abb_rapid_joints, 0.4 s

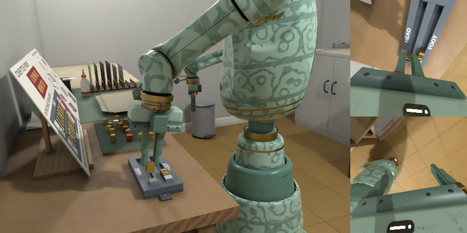R joints -28 53 6 112 74 -89 41, 250 -442 745, 0 1 -100, -1 -100 -1, 110. L joints 1 99 -26 110 94 -58 -29, 361 513 886, 16 7 -98, -92 -35 -17, 16. Torso joints 339. Base. Camera 270 1151 1181, 5 -95 -29, -100 -3 -5
T_ROB_R: MoveAbsJ [-27.7,52.7,6.3,112.4,74.4,-88.8,40.8], vmax, fine, tool0;
T_ROB_R: g_MoveTo 110.0;
T_ROB_L: MoveAbsJ [0.7,99.2,-26.4,110.5,93.8,-57.5,-28.8], vmax, fine, tool0;
T_ROB_L: g_MoveTo 15.8;
Set_torso [338.7];
Set_base [0.0,0.0,0.0];

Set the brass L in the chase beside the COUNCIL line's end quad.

T_ROB_R: MoveAbsJ [-27.8,52.7,6.4,112.4,74.4,-88.7,40.7], vmax, fine, tool0;
T_ROB_L: MoveAbsJ [-0.3,95.7,-25.8,108.8,91.1,-58.3,-28.7], vmax, fine, tool0;
T_ROB_L: g_MoveTo 0.0;
Set_base [0.1,-0.1,0.0];
